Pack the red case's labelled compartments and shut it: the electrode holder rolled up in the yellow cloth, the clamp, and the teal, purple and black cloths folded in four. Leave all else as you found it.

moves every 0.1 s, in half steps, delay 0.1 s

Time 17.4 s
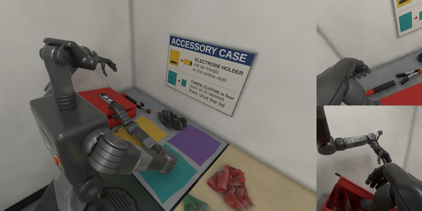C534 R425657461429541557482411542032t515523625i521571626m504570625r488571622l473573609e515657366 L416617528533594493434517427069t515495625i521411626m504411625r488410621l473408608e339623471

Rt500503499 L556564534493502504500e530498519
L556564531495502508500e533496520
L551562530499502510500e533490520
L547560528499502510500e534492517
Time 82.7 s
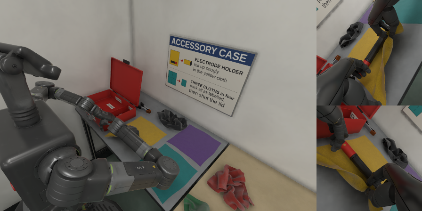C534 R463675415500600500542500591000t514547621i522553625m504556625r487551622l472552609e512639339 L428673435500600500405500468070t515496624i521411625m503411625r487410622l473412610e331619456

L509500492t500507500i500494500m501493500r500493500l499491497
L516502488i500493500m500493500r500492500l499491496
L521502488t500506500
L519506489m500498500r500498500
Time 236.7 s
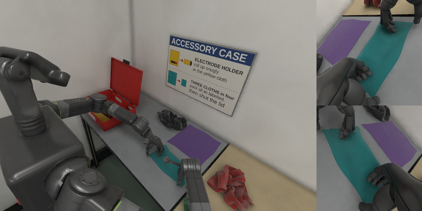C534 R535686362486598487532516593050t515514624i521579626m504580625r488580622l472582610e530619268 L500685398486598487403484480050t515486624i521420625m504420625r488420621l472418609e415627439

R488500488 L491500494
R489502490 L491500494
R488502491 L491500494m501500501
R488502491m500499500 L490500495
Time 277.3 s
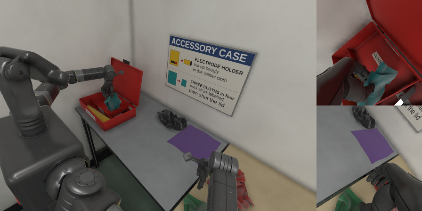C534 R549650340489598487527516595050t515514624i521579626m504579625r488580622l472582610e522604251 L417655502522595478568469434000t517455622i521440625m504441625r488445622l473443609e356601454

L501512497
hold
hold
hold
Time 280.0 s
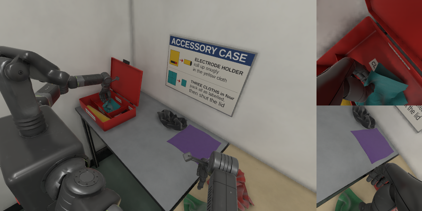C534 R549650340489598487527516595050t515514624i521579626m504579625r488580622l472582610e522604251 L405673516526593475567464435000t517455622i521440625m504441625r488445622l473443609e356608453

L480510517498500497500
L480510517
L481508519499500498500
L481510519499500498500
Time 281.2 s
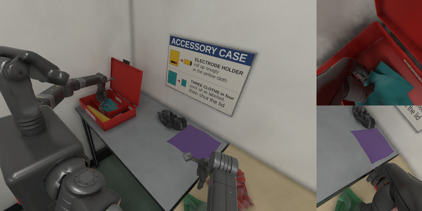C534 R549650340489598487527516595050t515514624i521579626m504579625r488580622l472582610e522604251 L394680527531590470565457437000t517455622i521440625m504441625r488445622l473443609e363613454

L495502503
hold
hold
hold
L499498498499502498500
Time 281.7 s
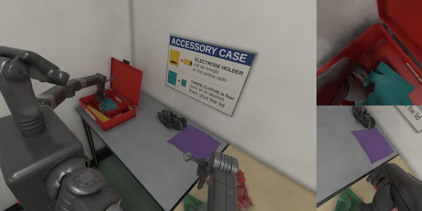C534 R549650340489598487527516595050t515514624i521579626m504579625r488580622l472582610e522604251 L393681528531590470565457437000t517455622i521440625m504441625r488445622l473443609e365613454

L501498497499506498500
L505498497500508500500
L507496496500510500500
L509496495500514500500
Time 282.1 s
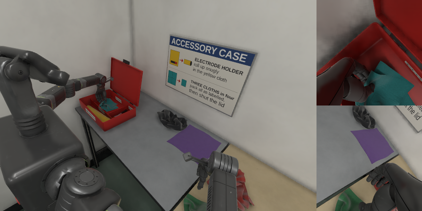C534 R549650340489598487527516595050t515514624i521579626m504579625r488580622l472582610e522604251 L393681528530590469562456435000t517455622i521440625m504441625r488445622l473443609e365613454

L509496495500516500500
L510498494500514500500
L510498494499514498500
L509498495499514498500
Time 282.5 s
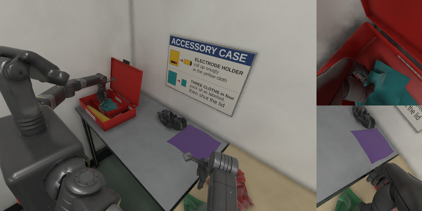C534 R549650340489598487527516595050t515514624i521579626m504579625r488580622l472582610e522604251 L395681527526590465554456428000t517455622i521440625m504441625r488445622l473443609e364613454

L509498495500514500500
L510498494500514500500
L509498495500514500500e500492500
L508498493500514500500
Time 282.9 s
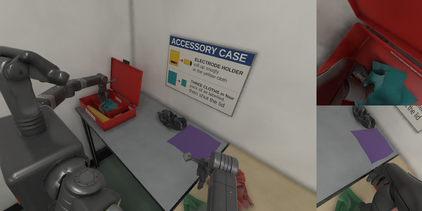C534 R549650340489598487527516595050t515514624i521579626m504579625r488580622l472582610e522604251 L397681526523590462547456424000t517455622i521440625m504441625r488445622l473443609e364613454

L509496495500514500500
L505498497500510500500
L503498498500508500500
L501498497
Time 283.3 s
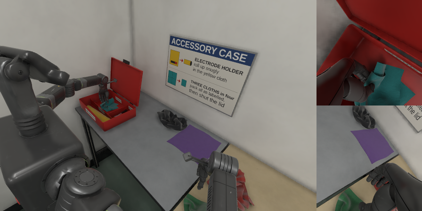C534 R549650340489598487527516595050t515514624i521579626m504579625r488580622l472582610e522604251 L398681525519590460540456420000t517455622i521440625m504441625r488445622l473443609e364613454

hold
L499498498
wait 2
L501492497500498500500
L501486495502494499500
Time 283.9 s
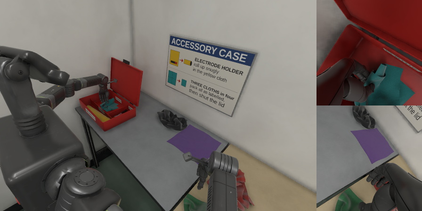C534 R549650340489598487527516595050t515514624i521579626m504579625r488580622l472582610e522604251 L399681525519590460539456419000t517455622i521440625m504441625r488445622l473443609e364613454

L502480492503492501500
L503478489504490502500
L505472490504488502500
L507470489504488502500
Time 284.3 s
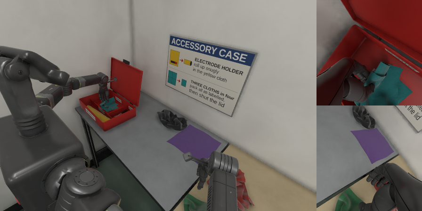C534 R549650340489598487527516595050t515514624i521579626m504579625r488580622l472582610e522604251 L400677523521591464545458421000t517455622i521440625m504441625r488445622l473443609e360610454

L507468489504488502500
L507470489504488502500
L505470490504488502500
L505470490504488502500
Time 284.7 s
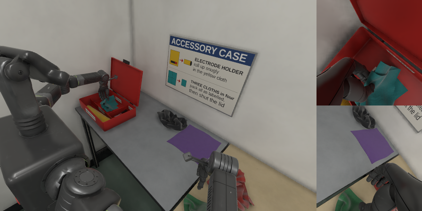C534 R549650340489598487527516595050t515514624i521579626m504579625r488580622l472582610e522604251 L401672522522592468552461424000t517455622i521440625m504441625r488445622l473443609e358608454

L507468489504488502500
L507470489504488502500
L505470490504488502500
L505468490505488504500
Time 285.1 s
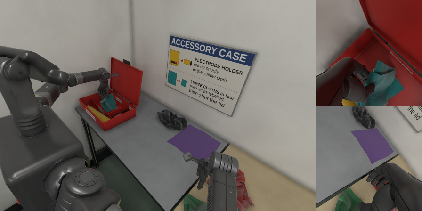C534 R549650340489598487527516595050t515514624i521579626m504579625r488580622l472582610e522604251 L403665520523594474560465428000t517455622i521440625m504441625r488445622l473443609e356605453

L505470490503488505500
L504474491502488503500
L505478492501492502500
L504484495501494502500
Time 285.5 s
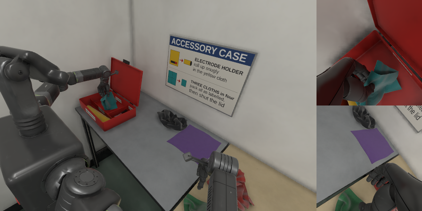C534 R549650340489598487527516595050t515514624i521579626m504579625r488580622l472582610e522604251 L404660518523595477567468433000t517455622i521440625m504441625r488445622l473443609e356603453

hold
L499496498
L499498498
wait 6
L499502498
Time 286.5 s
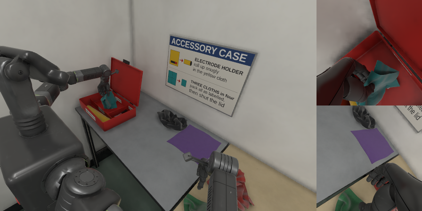C534 R549650340489598487527516595050t515514624i521579626m504579625r488580622l472582610e522604251 L404659518522595478568468434000t517455622i521440625m504441625r488445622l473443609e356603453

L499506498
L497510499502502499500
L497514499e495498499
L496516498
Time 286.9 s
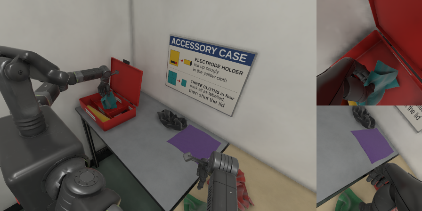C534 R549650340489598487527516595050t515514624i521579626m504579625r488580622l472582610e522604251 L404661518523595478567469433000t517455622i521440625m504441625r488445622l473443609e355603453

L497516499501502502500
L496516498501506502500
L500512496500512500500
L500508493500516500500
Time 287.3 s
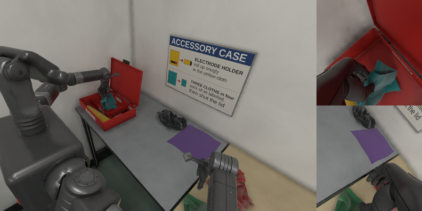C534 R549650340489598487527516595050t515514624i521579626m504579625r488580622l472582610e522604251 L404665517521595478564469430000t517455622i521440625m504441625r488445622l473443609e355604453

L502506492500520500500
L500504493500520500500
L502504492500520500500
L502504492500520500500
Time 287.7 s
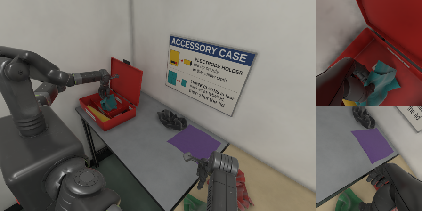C534 R549650340489598487527516595050t515514624i521579626m504579625r488580622l472582610e522604251 L404666516517595475554469421000t517455622i521440625m504441625r488445622l473443609e352605453

L502504492500522500500
L500504493500522500500
L500506493499520498500
L500508496499516498500
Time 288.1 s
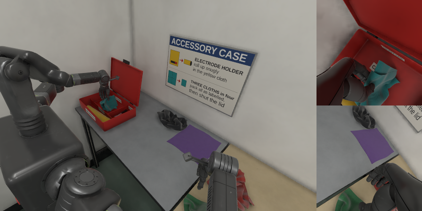C534 R549650340489598487527516595050t515514624i521579626m504579625r488580622l472582610e522604251 L404667515514595473543469415000t517455622i521440625m504441625r488445622l473443609e351605452

L498510497499512498500
L496512500499508498500
L495514503
L495512503
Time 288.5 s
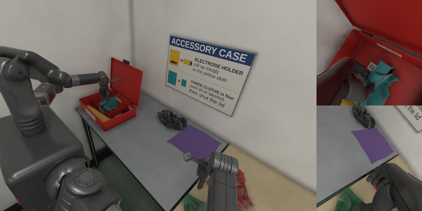C534 R549650340489598487527516595050t515514624i521579626m504579625r488580622l472582610e522604251 L404670514512595471535468412000t517455622i521440625m504441625r488445622l473443609e349606452

L498508501500502500500
hold
L500500500
hold
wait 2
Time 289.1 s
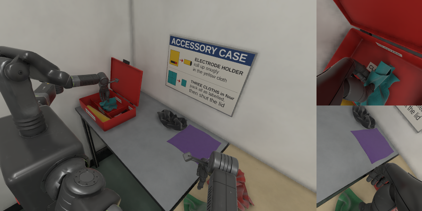C534 R549650340489598487527516595050t515514624i521579626m504579625r488580622l472582610e522604251 L404672515512595470535468412000t517455622i521440625m504441625r488445622l473443609e350607452

L497498502499498498500
L494500506497498499500
L492504510497498499500
L490506511497498499500
L487506513496498498500
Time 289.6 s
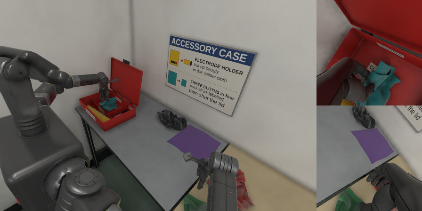C534 R549650340489598487527516595050t515514624i521579626m504579625r488580622l472582610e522604251 L402673516513594469536466413000t517455622i521440625m504441625r488445622l473443609e351607452

L487506513496496498500
L486508515495496499500
L488508514495496499500
L488508514
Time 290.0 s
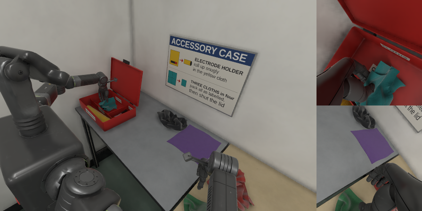C534 R549650340489598487527516595050t515514624i521579626m504579625r488580622l472582610e522604251 L400674519515593466537463415000t517455622i521440625m504441625r488445622l473443609e352608452

L486506515497496499500
L488508514496496498500
L489510513496496498500
L487510513496496498500
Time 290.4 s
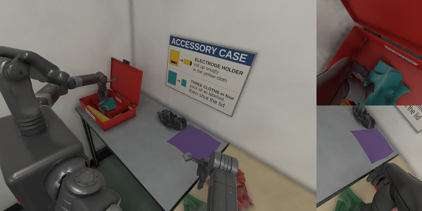C534 R549650340489598487527516595050t515514624i521579626m504579625r488580622l472582610e522604251 L398676522517592464539460417000t517455622i521440625m504441625r488445622l473443609e356610453

L488510512496496498500
L489510513497496499500
L489510513497494499500
L489510513496496498500
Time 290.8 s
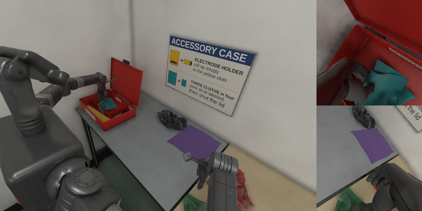C534 R549650340489598487527516595050t515514624i521579626m504579625r488580622l472582610e522604251 L395679525519590462541457419000t517455622i521440625m504441625r488445622l473443609e361612454

L488508512496496498500
L491506508
L494504506499498498500
hold
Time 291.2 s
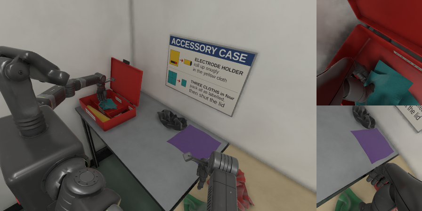C534 R549650340489598487527516595050t515514624i521579626m504579625r488580622l472582610e522604251 L393681527521589460542455421000t517455622i521440625m504441625r488445622l473443609e365613454

L498500501500498500500
L499498498
hold
hold
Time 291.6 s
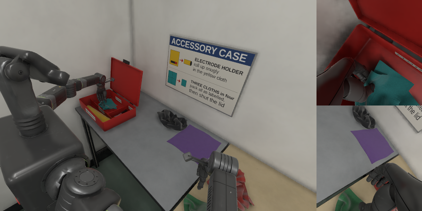C534 R549650340489598487527516595050t515514624i521579626m504579625r488580622l472582610e522604251 L393681528522589460543454422000t517455622i521440625m504441625r488445622l473443609e366614454

Li499510497
Lt500498498i500504498m500499499r500496500l499495500
Lt499513502i500494500m500492500r500492500l499490500
Lt498522502i500488500m500487500r500487499l500487500
Lt499523503i500487501
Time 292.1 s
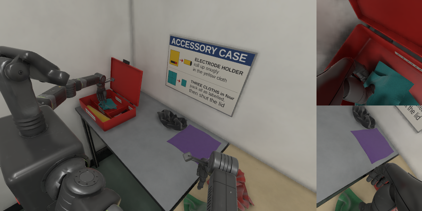C534 R549650340489598487527516595050t515514624i521579626m504579625r488580622l472582610e522604251 L393681528522589460543454422009t516461622i521438625m504437625r488439622l472436610e366614454

Lt499513501r500490500l501491500
hold
hold
hold
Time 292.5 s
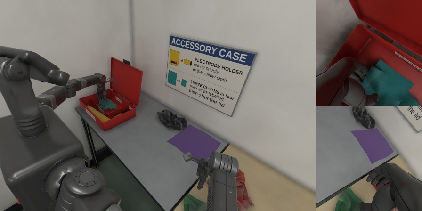C534 R549650340489598487527516595050t515514624i521579626m504579625r488580622l472582610e522604251 L393681528522589460543454422036t515479624i521427625m504428625r488427622l473425610e366614454

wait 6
L498494501503500501500
L496490505505500504500m500499500r500499500l500499500
L496488505508500505500
L496488505507502503500
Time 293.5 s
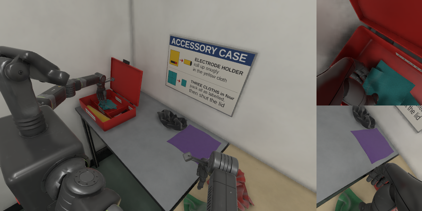C534 R549650340489598487527516595050t515514624i521579626m504579625r488580622l472582610e522604251 L393680528521590462544457421036t515479624i521427625m504428625r488427622l473425610e365613454

L496488505507500503500t500501500
L498488504507500503500
L498488504508500505500
L495488503508500505500e488486500
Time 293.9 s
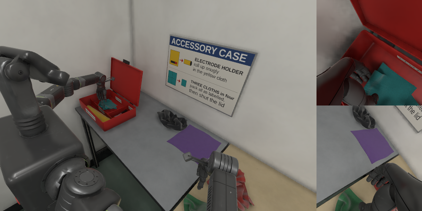C534 R549650340489598487527516595050t515514624i521579626m504579625r488580622l472582610e522604251 L392678530518592467544462419037t515480624i521427625m504427625r488426622l473425610e363612454

L496488505507500503500i500499500m500499500l500499500
L498486504505500501500
L497488502504500502500
L497486502504500502500
